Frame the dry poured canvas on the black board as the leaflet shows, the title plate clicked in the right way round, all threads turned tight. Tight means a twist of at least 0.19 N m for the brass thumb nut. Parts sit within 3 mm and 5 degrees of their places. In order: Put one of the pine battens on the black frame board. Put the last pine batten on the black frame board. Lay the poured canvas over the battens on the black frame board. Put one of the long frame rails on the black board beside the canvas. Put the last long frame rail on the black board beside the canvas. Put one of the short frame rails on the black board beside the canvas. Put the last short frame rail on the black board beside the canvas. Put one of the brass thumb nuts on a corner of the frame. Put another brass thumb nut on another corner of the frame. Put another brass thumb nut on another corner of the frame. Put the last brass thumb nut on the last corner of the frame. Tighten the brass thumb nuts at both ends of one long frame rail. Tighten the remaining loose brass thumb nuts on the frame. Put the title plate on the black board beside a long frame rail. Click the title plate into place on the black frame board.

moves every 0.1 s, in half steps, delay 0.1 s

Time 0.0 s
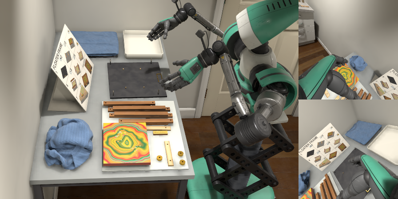C539 R528752695457550425433538564096t515488623i521606624m504606625r487607622l472604602e634769726 L534717563434558549544476587096t515512623i521394624m504394625r487393622l472396602e604720491

hold
Rm500498500
Ri498500500m500481499r500489501l500498501
Ri496500500m500456485r500458494l502476507
Ri495500500m502445462r502437467l506446496
Rm502460457r503450448l507439468
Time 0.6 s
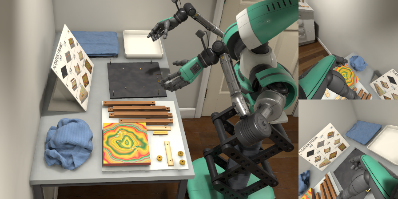C539 R528752695457550425433538564092t515488623i519605624m504583622r487589622l472597606e634769726 L534717563434557549544476587096t515512623i521394624m504394625r487393622l472396602e604720491

Ri498500500m502483469l505462455
Rl501489465
Rm500499494l500500486
Rm500500496r500501495l501500495
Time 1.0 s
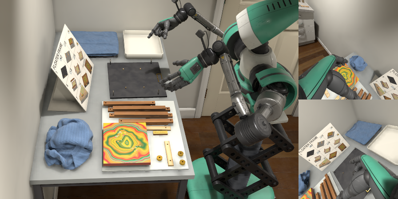C539 R528752695457550425433538564072t515488623i515605624m506544578r490539571l478538564e634769726 L534717563434557549544476587096t515512623i521394624m504394625r487393622l472396602e604720491

R500500498l501501497
R497500494494500501500r500500498l501500498
R492498487486502500500r500500499l500501499
R486498476476502500500
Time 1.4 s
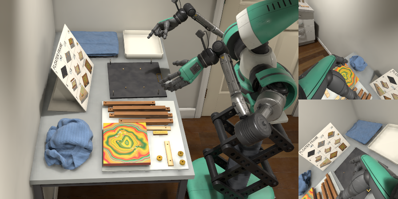C539 R527752694457548424433540563072t515488623i515606624m506544575r490540567l479538560e634769725 L534717563434557549544476587096t515512623i521394624m504394625r487393622l472396602e604720491

R481496466466504501500
R478494459456504500500
R474492449445504498500e488520488
R470488444435506495500e486520486
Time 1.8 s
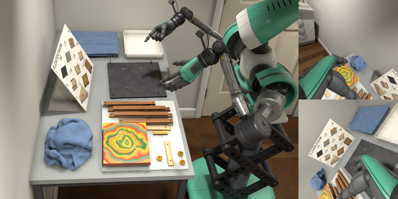C539 R523750687455529415435554553072t515488623i515606624m506544575r490540566l479539560e632772724 L534717563434558549544476587096t515512623i521394624m504394625r487393622l472396602e604720491

R467484440424506493500e481524481
R466480436415504486500e478528477
R464478433408504479500e472528476
R462474431401502474500e470530472
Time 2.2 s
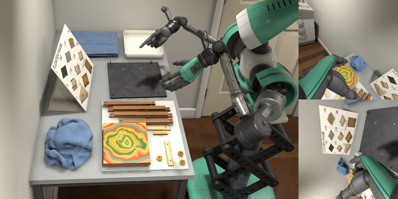C539 R515744672452477416442581511072t515488623i515606624m506544575r490540566l479539560e627777720 L534717563434558549544476587096t515512623i521394624m504394625r487393622l472396602e604720491

R460476431394498467500e465530469
R458480431389494458500e463528465
R457484429384490450500e460526463
R456492423382484442500e456526460
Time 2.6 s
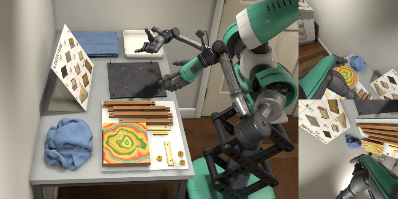C539 R506738658440437451467575443072t515488623i515606624m506544575r490540566l479539560e620783713 L534717563434558549544476587096t515512623i521394624m504394625r487393622l472396602e604720491

R456504418384480436500e452522459
R458512407383474430500e449518457
R464524394386470424500e449514453
R470536381389468419500e446510451
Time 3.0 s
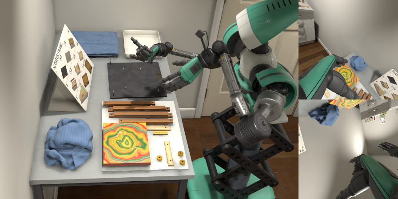C539 R495740641413451493504508400072t515488623i515606624m506544575r490540566l479539560e609787704 L534717563434558549544476587096t515512623i521394624m504394625r487393622l472396602e604720491

R479544370395466416500
R492554360400466413500
R505560354408468412500e446496451
R520566349414470409500e445488455
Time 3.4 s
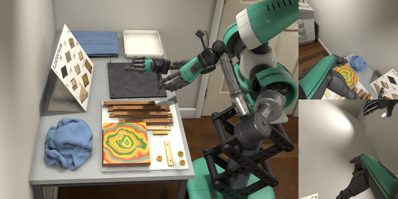C539 R491752612401507486505431427072t515488623i515606624m506544575r490540566l479539560e598789693 L534717563434558549544476587096t515512623i521394624m504394625r487393622l472396602e604720491

R533566352420476409500e443482454
R541556363430486407500e442476450
R545542382443496411500e442470450
R550530402458502419500e445466454
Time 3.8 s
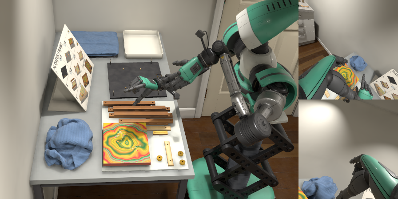C539 R499767580427552456456414472072t515488623i515606624m506544575r490540566l479539560e586786682 L534717563434558549544476587096t515512623i521394624m504394625r487393622l472396602e604720491

R555528417473504425500e449464455
R563528430486504431500e453462456
R570530441495504438500e460462459
R574532455502504443500e464462463
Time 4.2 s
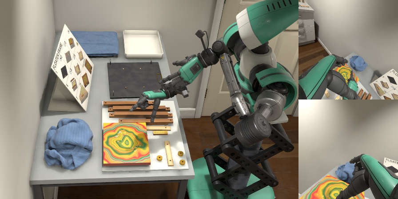C539 R513774562460574446417446488072t515488623i515606624m506544575r490540566l479539560e575779672 L534717563434558549544476587096t515512623i521394624m504394625r487393622l472396602e604720491

R576532467509504450500e469464466
R573530477514504458500e473466468
R569526486517504463500e478468471
R560522495518504469500e482470474
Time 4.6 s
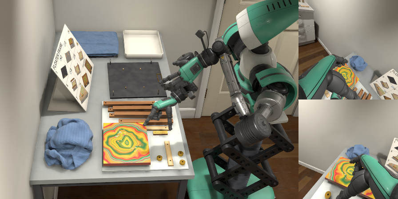C539 R530782556487587453403479489072t515488623i515606624m506544575r490540566l479539560e569771665 L534717563434558549544476587096t515512623i521394624m504394625r487393622l472396602e604720491

R551518501517504475500e485476480
R541514502514504482500e488480484
R531512504512502488500e492484487
R519506503509500493500e495490493
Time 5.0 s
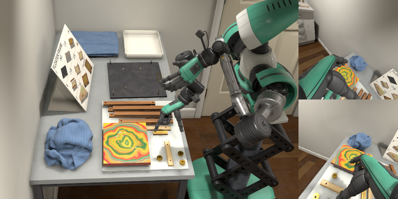C539 R541786557500593463400497491072t515488623i515606624m506544575r490540566l479539560e566766660 L534717563434558549544476587096t515512623i521394624m504394625r487393622l472396602e604720491

R510504503505500495500e497496496
hold
hold
hold
R500524500t500504501i500496501 L493518479496498501500
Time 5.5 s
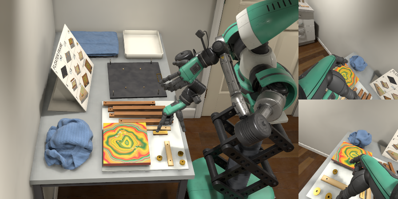C539 R543787557503594466400500491072t515488623i515606624m506544575r490540566l479539560e565765659 L534717563434558549544476587096t515512623i521394624m504394625r487393622l472396602e604720491

R500552500t500510501i500491501 L485540456492494501500
R500572498t500511501i500489501 L479558438490492501500
R500580498498500500500t500511500i500487496e516526512 L476564431486490504500
R500578500t500510495i500487489e516522512 L475568427484490504500
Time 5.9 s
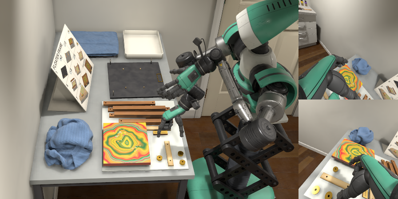C539 R543797557503594466400500491058t515497624i515596625m506544575r490540566l479539560e567769660 L531725555432559544541481589096t515512623i521394624m504394625r487393622l472396602e610724487

R498570502t500512488i501486483e515522508 L477568427484490502500
R500556502t501512483i501489487e513518504 L479568428484488500500
R502544502t501509487i501490494 L481570428482488501500
R500524500t501511493i500497499 L485572427482488503500
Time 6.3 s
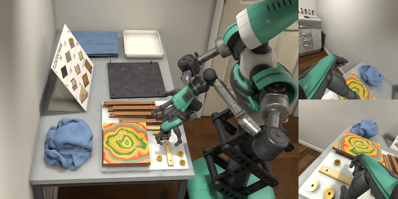C539 R543811557503594466400500491036t516510617i516579611m506544575r490540566l479539560e570773662 L527738540429562533535491593096t515512623i521394624m504394625r487393622l472396602e620729483

Rt499503498i500496500 L491574426482486503500
Rt500505499 L498572428482486501500
R500498500 L504572429482488501500
L508574430484488500500
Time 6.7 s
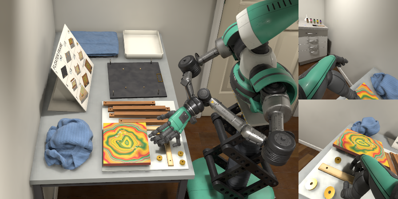C539 R543816557503594465400500491023t516520607i517572608m506544575r490540566l479539560e571774662 L524756522426565516525506597096t515512623i521394624m504394625r487393622l472396602e628732482

Rt500499500i500497499m500500499l500500499 L512574430484488498500
Rt500503499i501493497m500500497r500500497l500500498 L514574431484488498500
Rt500501500i500500499m501500500r500500499l500500499 L514574433486490500500
Ri499503501m500500501r500500501l500500501 L513568437488492500500
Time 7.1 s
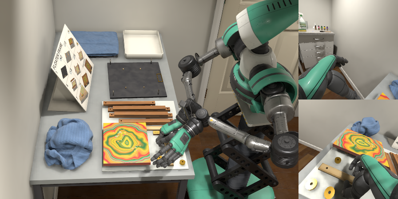C539 R543816557503594465400500491019t516522606i517568607m506544573r490540566l479539559e571774662 L526773506425567501518518597096t515512623i521394624m504394625r487393622l472396602e634734481

Rl500500501 L512558446490492499500
Ri500501501r500500501 L508532469494494499500
L503510492
hold
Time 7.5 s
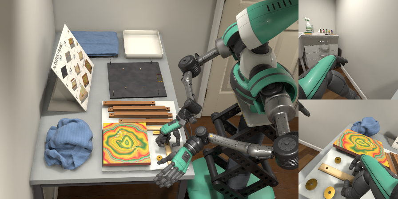C539 R543816557503594465400500491019t516523606i517571608m506544574r490540566l479539560e571774662 L529785494426567492513525596096t515512623i521394624m504394625r487393622l472396602e637735481

hold
L500498500
hold
hold
L500496500
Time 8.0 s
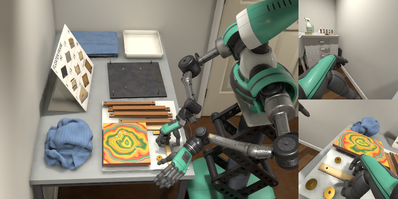C539 R543816557503594465400500491019t516523606i517570608m506544574r490540566l479539560e571774662 L529785494426567492513525596096t515512623i521394624m504394625r487393622l472396602e636735481

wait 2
L500500500
hold
R500502500
R502506500500500498500
R504510499
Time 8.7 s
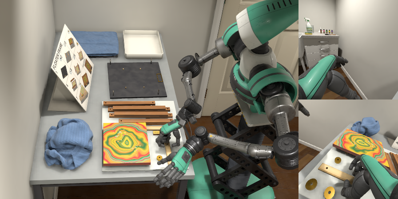C539 R543816557503594465400500491019t516523606i517570608m506544574r490540566l479539560e571774662 L529785494426567492513525596096t515512623i521394624m504394625r487393622l472396602e636735481

R502510502
R502510502
R500510500
R500510500
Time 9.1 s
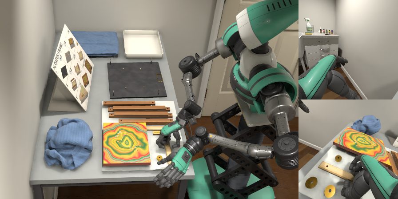C539 R544818557504594465400501491019t516523606i517570608m506544574r490540566l479539560e572775662 L529785494426567492513525596096t515512623i521394624m504394625r487393622l472396602e636735481

R500510500
R500510500
R502510500
R502512500
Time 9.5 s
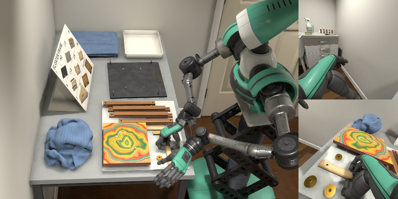C539 R544820557504594465400501491019t516523606i517570608m506544574r490540566l479539560e572776662 L529785494426567492513525596096t515512623i521394624m504394625r487393622l472396602e636735481

R500510502
R500498500
R500498500
hold
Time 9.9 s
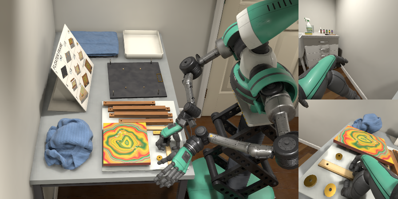C539 R544821557504594465400501491019t517523606i517570608m506544574r490540566l479539560e573776662 L529785494426567492513525596096t515512623i521394624m504394625r487393622l472396602e636735481

hold
hold
hold
Rt501505500i501495500
hold
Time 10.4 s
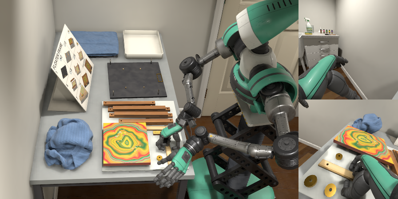C539 R544821557504594465400501491019t517523606i517570608m506544574r490540566l479539560e573776662 L529785494426567492513525596096t515512623i521394624m504394625r487393622l472396602e636735481

Ri500495500
Ri500495500
Rt500501500i500495500
R500500500t499499500i500498499
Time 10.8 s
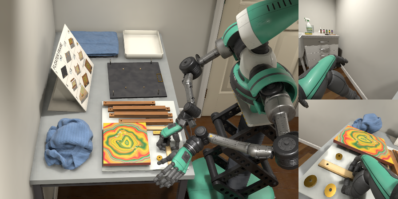C539 R544821557504594465400501491011t518528606i518564608m506544574r490540566l479539560e573776662 L529785494426567492513525596096t515512623i521394624m504394625r487393622l472396602e636735481

R500502500t500502499i501497498m500500498r500500498l500501498
Rt500506497i501495496m500500497r500500497l501500497
Ri501494497m500500497r500500497l501501497
Rt500507497i501492497m500500497r500500497l501501497
R500502500m500500497r500500497
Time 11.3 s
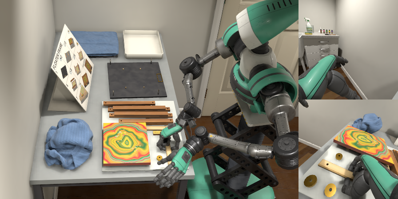C539 R544821557504594465400501491010t518529606i518564607m506544571r490540564l479539557e573776662 L529785494426567492513525596096t515512623i521394624m504394625r487393622l472396602e636735481

Rm500500497r500500497l500500498
Rm500500497r500500497l500500498
hold
Rm500500497r500501497l500501498
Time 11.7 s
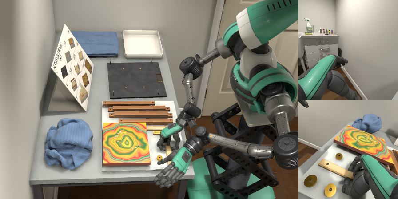C539 R544821557504594465400501491010t518529606i518564608m506544567r490540560l479540554e573776662 L529785494426567492513525596096t515512623i521394624m504394625r487393622l472396602e636735481

hold
Rm500500497l500501498
Rm500501498r499501499
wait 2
R498470502r500501499
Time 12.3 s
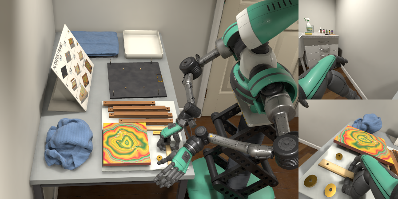C539 R544821557504594465400500491010t518529606i518564608m506545563r490542557l478542551e573776662 L529785494426567492513525596096t515512623i521394624m504394625r487393622l472396602e636735481

R497440508500504500500
R492426529500514500500
R486430555500524500500e486482528
R479448576500530500500e490486544
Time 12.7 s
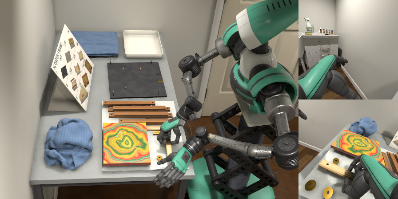C539 R543811560502594465400501496010t518529606i518564608m506545563r490542556l478542551e571775663 L529785494426567492513525596096t515512623i521394624m504394625r487393622l472396602e636735481

R473470591500532500500e502494554
R470486597500534500500e509500559
R472496599502536500500e512500557
R474500597502536498500e514502553
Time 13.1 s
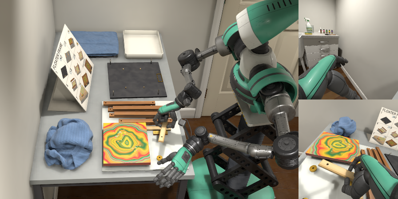C539 R537803578493593465402500519010t518529606i518564608m506545563r490542556l478542551e571773674 L529785494426567492513525596096t515512623i521394624m504394625r487393622l472396602e637735481

R473500593500536500500e515500550
R473502593500536500500e515500546
R473500591502536500500e514496542
R475500589502536500500e516496538
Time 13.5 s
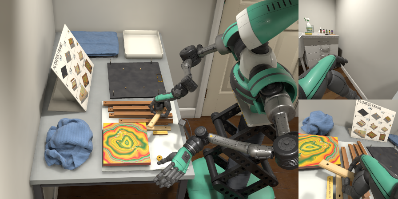C539 R531803596486594468409501542010t518529606i518564608m506545563r490542556l478542551e574773686 L529785494426567492513525596096t515512623i521394624m504394625r487393622l472396602e637735481

R474500587500536500500e518494538
R474500587500536500500e515494536
R474500587502536500500e515494532
R474500587502536500500e515494532
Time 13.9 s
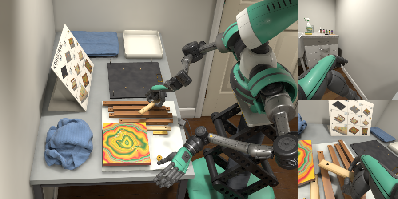C539 R524803618477594473426501567010t518529606i518564608m506545563r490542556l478542551e578772695 L529785494426567492513525596096t515512623i521394624m504394625r487393622l472396602e636735481

R473500589500536500500e515492532
R473500591500536500500e515490530
R473500591500536500500e514490528
R471500593502536500500e514488526
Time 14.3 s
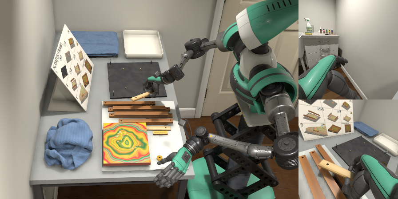C539 R518803638471594481447501585010t518529606i518564608m506545563r490542556l478542551e581770702 L529785494426567492513525596096t515512623i521394624m504394625r487393622l472396602e637735481

R471502595502536500500e514488526
R471508595500534500500e516488524
R473520591500532500500e515494520
R476536574502528500500e512500510
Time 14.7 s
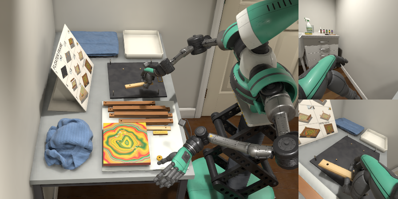C539 R512804659467594489471501596010t518529606i518564608m506545563r490542556l478542551e585767708 L529785494426567492513525596096t515512623i521394624m504394625r487393622l472396602e636735481

R483552553502522500500e508510501
R492552529500514502500e508514497
R497546510e505512495
R500526500500500500500
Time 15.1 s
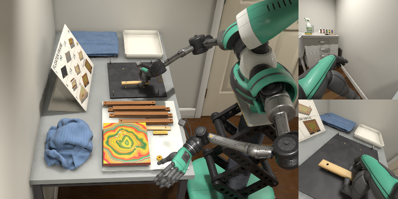C539 R507814671466594495488501599010t518529606i518564608m506545563r490542556l478542551e587769709 L529785494426567492513525596096t515512623i521394624m504394625r487393622l472396602e636735481

hold
hold
R500500500
hold
R500504498502498502500
